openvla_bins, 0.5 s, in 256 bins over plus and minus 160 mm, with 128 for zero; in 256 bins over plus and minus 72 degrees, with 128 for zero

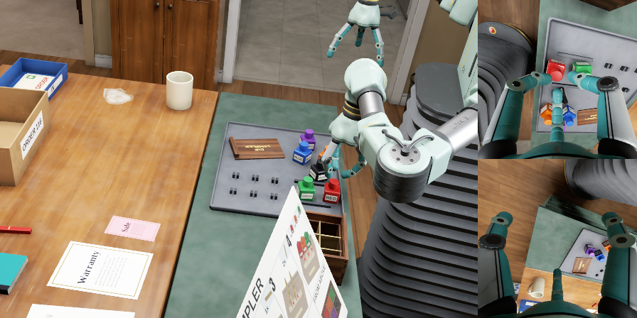R 341 -310 1603, -9 82 56, -25 53 -81, 142, tips 0 -82 147, 71 41 147, -71 41 147. L 235 28 1320, -17 85 50, -79 18 -58, 27, tips 0 27 145, 16 -9 145, -16 -9 144. Base. Camera 1635, 10 -82 -56

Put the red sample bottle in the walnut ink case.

128 128 128 128 128 128 255 128 128 128 128 128 128 128 128 128 128 129 128 128 128 128 59 128 131 131 139 121 133 117 121 133 128 128 128
